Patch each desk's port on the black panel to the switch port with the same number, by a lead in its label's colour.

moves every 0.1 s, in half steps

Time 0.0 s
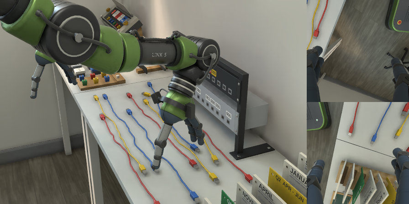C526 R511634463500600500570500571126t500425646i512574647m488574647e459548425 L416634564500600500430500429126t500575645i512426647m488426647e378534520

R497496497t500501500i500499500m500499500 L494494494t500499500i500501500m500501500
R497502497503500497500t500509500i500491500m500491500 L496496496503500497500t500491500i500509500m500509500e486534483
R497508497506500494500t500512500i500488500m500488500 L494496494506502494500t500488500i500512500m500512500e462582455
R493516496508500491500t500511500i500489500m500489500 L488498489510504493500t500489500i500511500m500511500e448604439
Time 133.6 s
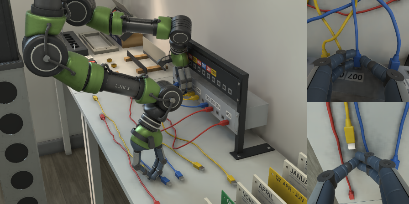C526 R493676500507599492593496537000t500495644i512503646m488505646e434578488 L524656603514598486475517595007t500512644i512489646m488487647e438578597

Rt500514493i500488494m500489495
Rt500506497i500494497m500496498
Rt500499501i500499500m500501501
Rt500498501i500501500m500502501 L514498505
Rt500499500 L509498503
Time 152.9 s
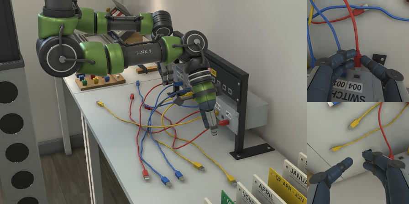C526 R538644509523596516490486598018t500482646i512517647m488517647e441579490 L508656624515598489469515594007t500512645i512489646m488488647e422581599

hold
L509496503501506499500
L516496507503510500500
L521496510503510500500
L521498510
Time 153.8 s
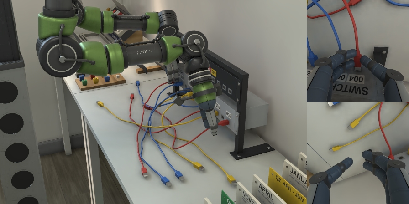C526 R538644509523596516490486598018t500482646i512517647m488517647e441579490 L514656626514598489475514596007t500512645i512489646m488488647e428580600

L526496508
L527498509
L527496509
hold
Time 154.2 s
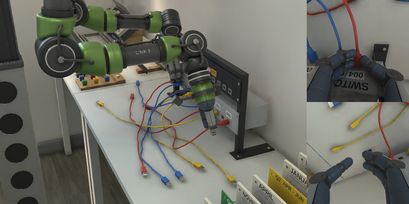C526 R537644509523596516490486598018t500482646i512517647m488517647e441579490 L516655627513599489475514596007t500512644i512489646m488487647e431579601

hold
L514498505
L510498504
L504498501
L499498499
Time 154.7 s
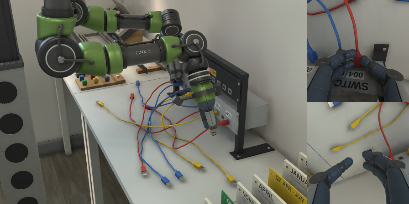C526 R537644509523596516490486598018t500482646i512517647m488517647e441579490 L516655627513599489475514596007t500512644i512489646m488487647e431580601

L494498497
hold
hold
hold
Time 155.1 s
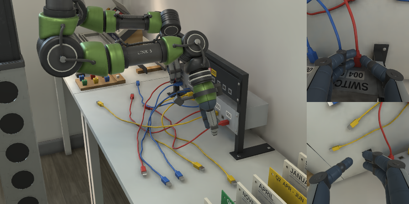C526 R538644509523596516490486598018t500482646i512517647m488517647e442579490 L516655627514598489475514596007t500512644i512489646m488487647e429580600

hold
hold
R486502500500510500500 Lt500484493i500512495m500515494
R473506499500522503500 L499500499t500493497i500505497m500507496
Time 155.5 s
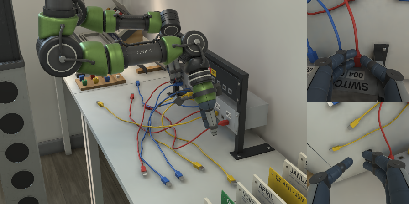C526 R537644509523596516491486599018t500482646i512517647m488517647e441579490 L516655627514598489475514596007t500512644i512489646m488487647e429580600

R459510499501532504500 Lt500502500i500497500m500499499
R453512499502538507500 L499496499t500506501i500494500m500496499
R450514500502542507500 L490476496500498500500t500506501i500494501m500496500
R450514500502542507500 L479458493500496500500t500505501m500496500
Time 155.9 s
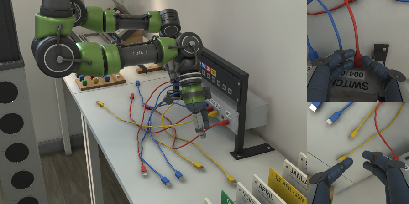C526 R530646509523597511514485598018t500482646i512517647m488517647e439579489 L516654626514598489475514596015t500517645i512485646m488484646e429580600

R450514500503542506500 L462458491501484499500t500502500i500498500m500498500
R450514500503540506500 L450472488500470497500
R449514498503540506500 L443484487500460497500t500499500
R449514498503542506500 L442490488499456499500
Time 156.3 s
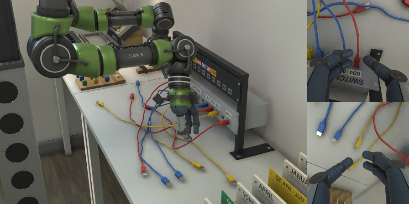C526 R521649509523597507539484591018t500482646i512517647m488517647e437578487 L508648624517598492461514591019t500519645i512483646m488483646e421581599

R450514500504542507500 L443494490499456499500
R452514501506542506500 L443498490500456500500
R452514498506540506500 L445500491500458500500
R452514498504540504500 L445502494501458499500
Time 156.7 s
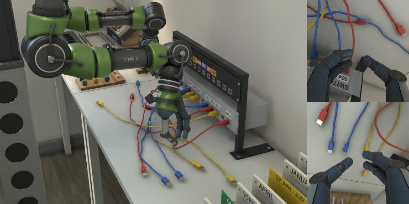C526 R512652509521598504562484577018t500482646i512517647m488517647e434578485 L498648623519598497438515577019t500518645i512483646m488483646e414581598

R450512500504542504500 L445506497500458497500
R450512500506542503500 L446508498500458497500
R449512498507542504500 L446510498500460500500
R450514500507540504500 L446510498500460500500
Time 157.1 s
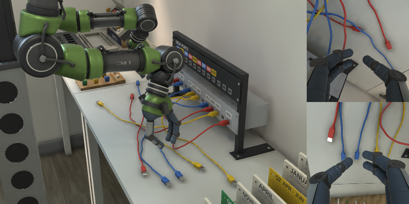C526 R504654509519598502580483558018t500482646i512517647m488517647e430576484 L489649622521598502420516558019t500518645i512483646m488483646e407580596

R450514500507540504500 L448510500500460500500
R452514498507542501500 L448510500501460499500
R452514498507542501500 L449510498501460499500
R452514498507540501500 L449510498501460499500
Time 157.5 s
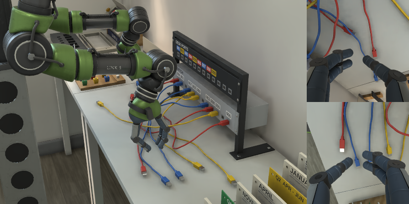C526 R495657508518598501592483535018t500482646i512517647m488517647e425574482 L479651622520598508408516536019t500518645i512483646m488483646e401579595

R456512499506536500500 L449512498500460500500
R465510499506530500500 L448512500500460500500
R477506500503520500500 L449512501501460499500
L449510498501460499500
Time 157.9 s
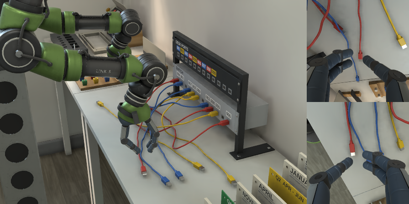C526 R488659508518598500597482515018t500482646i512517647m488517647e420572481 L470653622518597513402516512019t500518645i512483646m488483646e395578593

L449510498501458499500
L449512498500458500500
L450512500500460500500
L449512501503460500500
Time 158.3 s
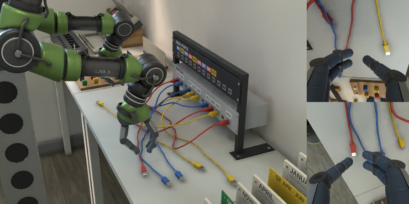C526 R488659508518598500597482514018t500482646i512517647m488517647e420572481 L461655622514597518402517487019t500518645i512483646m488483646e390577590

L450510500503460500500
L449510498503460500500
L450510500500460500500
L450512500500460500500
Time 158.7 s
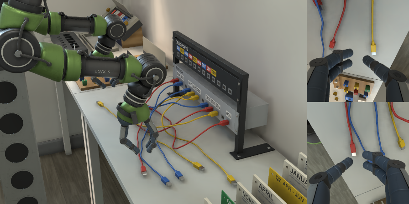C526 R488659508518598500597482514018t500482646i512517647m488517647e420572481 L452657622509597523409517463019t500518645i512483646m488483646e386575586

L456510499501464499500
L462508499503470500500
L477504500501482501500
hold
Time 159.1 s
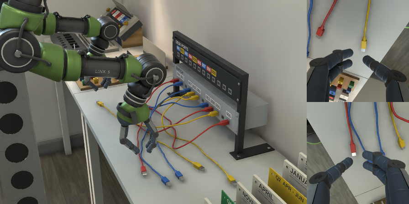C526 R488659508518598500597482514018t500482646i512517647m488517647e420572481 L445659622505597525418518446019t500518645i512483646m488483646e383573582

L497500500
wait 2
L500500500
hold
L501502501
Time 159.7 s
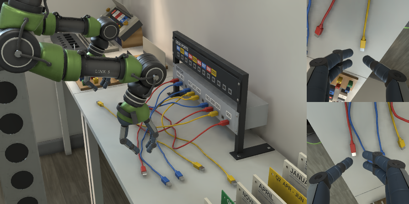C526 R488659508518598500597482514018t500482646i512517647m488517647e420572481 L444659622504597525418517446019t500518645i512483646m488483646e384573582

hold
hold
hold
R501520496496500507500t500498500i500502500m500502500
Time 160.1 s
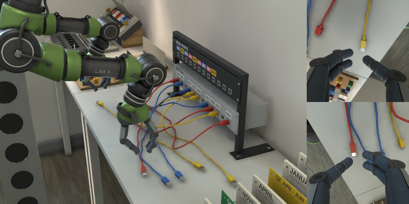C526 R488659508518598500597482514018t500482646i512517647m488517647e420572481 L445659622504597525418517446019t500518645i512483646m488483646e384574582

R503540491490498513500
R505556489488498516500m500502500
R504562487486498517500
R503556489489500514500
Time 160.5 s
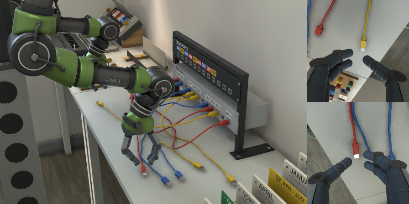C526 R488669506508599493598493516022t500480646i512519647m488519647e427575484 L445659622504597525418517446019t500518645i512483646m488483646e384574582

R501546493
R500534497497500503500
R499526499
R499516499
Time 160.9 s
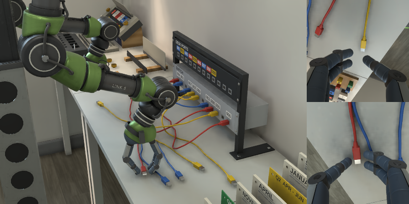C526 R488676505506599491599496516022t500480646i512519647m488519647e432577486 L445659622504597525418517446019t500518645i512483646m488483646e384574582

R499508501
R500502511
R498500520
R498502526
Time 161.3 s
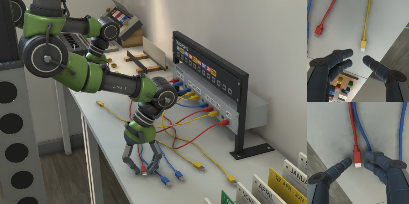C526 R488676507506599491599496516022t500480646i512519647m488519647e434577485 L445659622504597525418517446019t500518645i512483646m488483646e384574582

R496504524
R497504517
hold
R499502504
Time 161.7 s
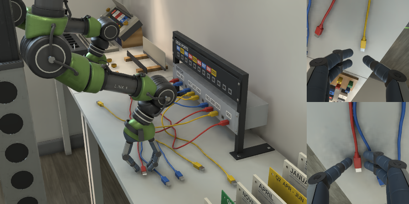C526 R488676510506599490599496517021t500481645i512519647m488519647e435578484 L445659622504597525418517446019t500518645i512483646m488483646e384574582

hold
hold
Rt500503501i500495500m500495500
R501504501t500504501
Rt500505500i500494500m500495500
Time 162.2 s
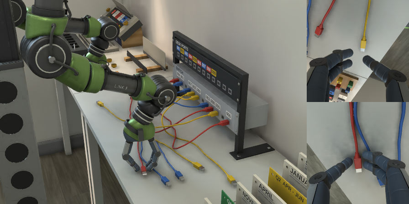C526 R488676510506599491599496517017t500482646i512516647m488516647e435578484 L445659622504597525418517446019t500518645i512483646m488483646e384574582

R503504500500500500500t500506500i500494500m500494500
R501504499t500506500i500494500m500494500
Rt500501500i500494500m500499500
Rt500504498i500497498m500496498
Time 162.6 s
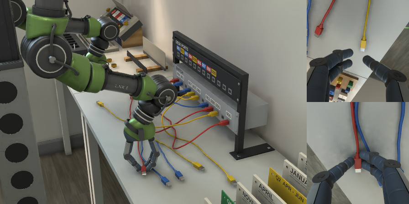C526 R488676511505599491599496517010t500485646i512511647m488513648e435578485 L445659622504597525418517446019t500518645i512483646m488483646e384574582

Rt500511495i500492496m500491496
Rt500519491i500488494m500485494
R499500499t500520491i500486494m500484493
R497478500503500494500i500486494
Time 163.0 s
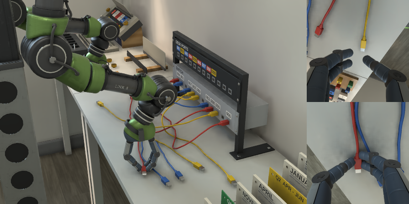C526 R488676511505599491599496517007t500487645i512510646m488512647e435578485 L445659622504597525418517446019t500518645i512483646m488483646e384574582

R497452503505496489500
R492430511508486483500
R485422521511474480500
R481422529512466479500
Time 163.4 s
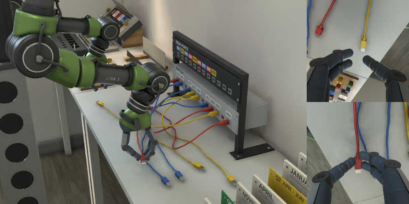C526 R487666513515599496596487524007t500487645i512510646m488512647e428575478 L445659622504597525418517446019t500518645i512483646m488483646e384574582

R481424531514464477500
R484428531515462479500
R484428531517462480500
R485430533515462481500
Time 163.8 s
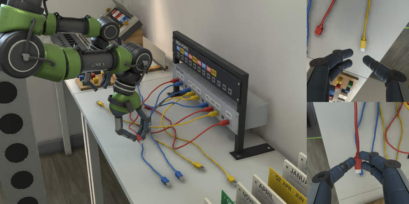C526 R484652519527596510586471543007t500487645i512510646m488512647e423569465 L445659622504597525418517446019t500518645i512483646m488483646e384574582

R486432534515462481500
R489436537514460483500
R492442543512458484500
R498450548511458486500
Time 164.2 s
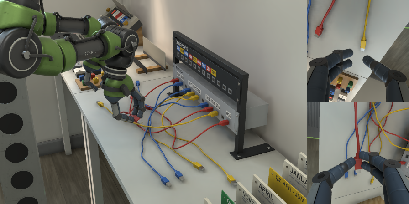C526 R482640526533591526569458559007t500487645i512510646m488512647e426565454 L445659622504597525418517446019t500518645i512483646m488483646e384574582

R504458554508458486500
R510464556507458487500
R514470561501456487500
R518478565498456487500
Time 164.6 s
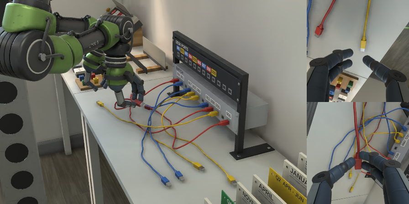C526 R483633536532587538547451573007t500487645i512510646m488512647e433567452 L445659622504597525418517446019t500518645i512483646m488483646e384574582

R521484570498456487500
R524490573496458487500
R527492573494458486500
R527492573494458486500
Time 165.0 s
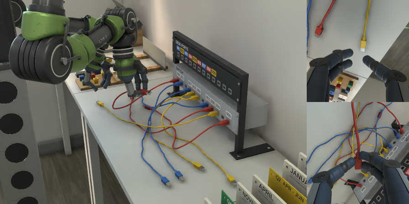C526 R487631547528585544525450583007t500487645i512510646m488512647e441573460 L445659622504597525418517446019t500518645i512483646m488483646e384574582

R527492573493458487500
R527492576493458487500
R528492577490458487500
R528490577488458489500
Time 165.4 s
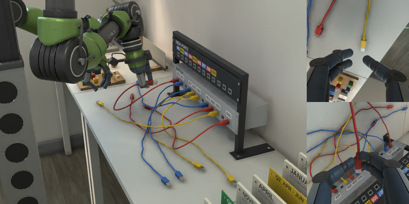C526 R492630563522586547495453588007t500487645i512510646m488512647e447577472 L445659622504597525418517446019t500518645i512483646m488483646e384574582

R530490579487458490500
R530490581486458492500
R531490586484458493500
R534490588483460495500
